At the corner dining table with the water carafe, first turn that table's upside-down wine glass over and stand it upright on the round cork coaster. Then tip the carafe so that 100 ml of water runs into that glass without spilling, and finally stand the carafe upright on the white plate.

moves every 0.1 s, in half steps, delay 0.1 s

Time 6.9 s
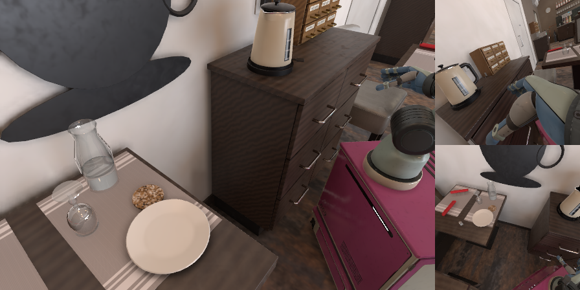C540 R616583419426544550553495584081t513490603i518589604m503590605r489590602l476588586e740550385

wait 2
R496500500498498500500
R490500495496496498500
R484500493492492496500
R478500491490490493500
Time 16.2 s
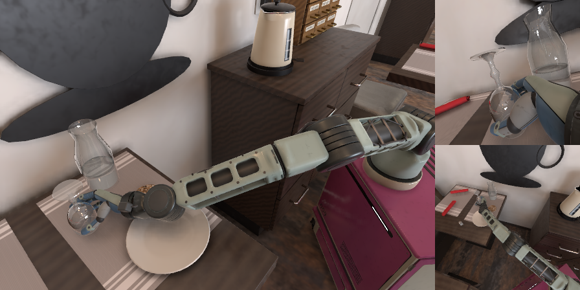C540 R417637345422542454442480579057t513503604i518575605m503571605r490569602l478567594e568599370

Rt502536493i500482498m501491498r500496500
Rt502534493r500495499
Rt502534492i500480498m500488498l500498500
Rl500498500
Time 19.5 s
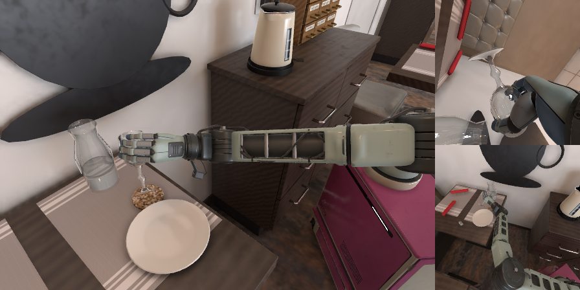C540 R451601365404508527472453416051t513507604i518572605m503570605r489570602l477567592e599579344

R512510505555504521500e498572464
R510512505555506521500
R508516504553506521500t500534492i499481498m501489498r501494500
R508518504549504521500
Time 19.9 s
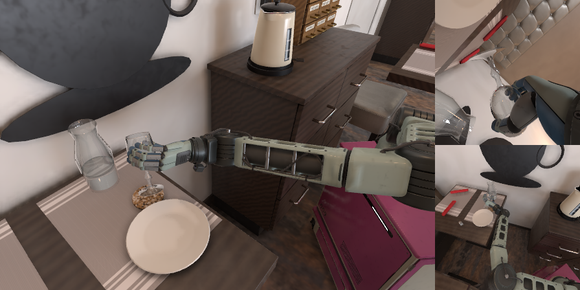C540 R454603367406481528474488404051t513507604i518572605m503570605r489570602l477567592e600593337

R506524504539504518500
R506530504531504514500
R504530504522502509500
R504528502512500507500
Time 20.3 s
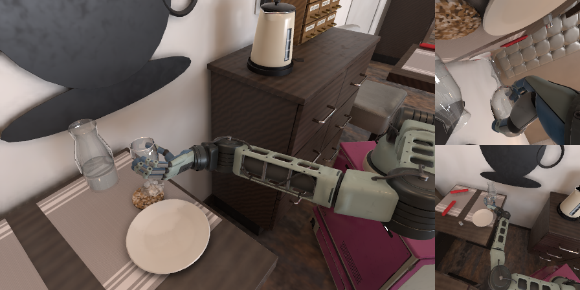C540 R455608368411461522470515406051t513508604i518572605m504571605r490570602l477567592e598608333

R502522502506500502500
R502516500
hold
hold
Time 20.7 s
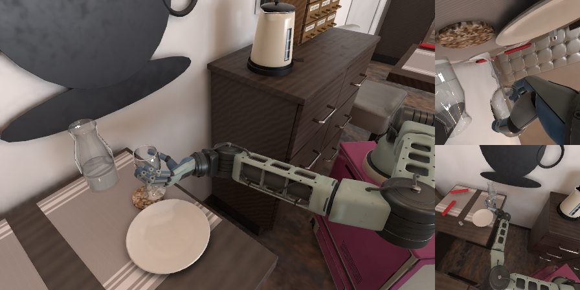C540 R456614368412457519470520407051t513508604i518572605m504571605r490570602l477567592e598614332

hold
R494502504e494516502
R486510505500502502500e486522507
R480518509502502504500
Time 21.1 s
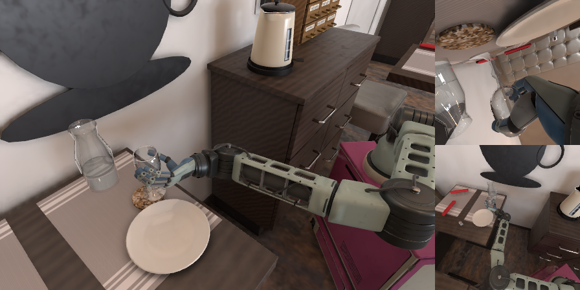C540 R455614368412457520470520407051t513508604i518572605m504571605r490570602l477567592e597615333

R479520511
R486518507502500502500
R494510504
hold
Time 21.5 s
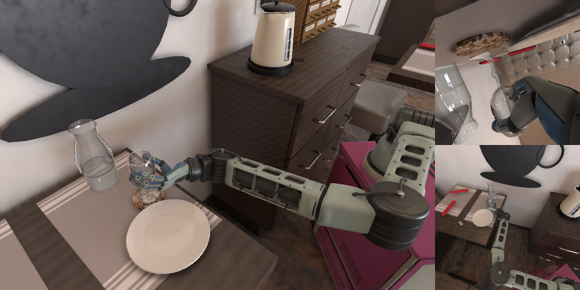C540 R451619369413455520469520407051t513508604i518572605m504571605r490570602l477567592e593620335

R500498502
hold
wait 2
R502500500
R502504500
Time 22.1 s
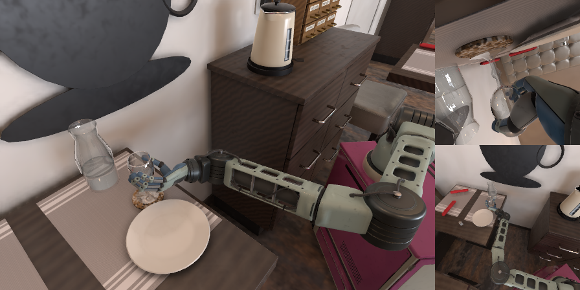C540 R450620370413455520469520407051t513508604i518572605m504571605r490570602l477567592e593621335

R502506500502502500500
R502506502
R502496500500500500500
hold
